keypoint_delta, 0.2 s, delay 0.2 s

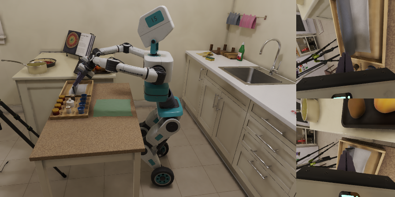R -590 632 1740, -64 76 -11, 75 65 13, 2. L -551 632 1505, -63 77 -11, 76 64 13, 2. Base. Camera 744, 2 44 90, 100 -4 0

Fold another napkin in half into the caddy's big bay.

R518517504503502500496496499 L518518503497496500504502501 B500500500
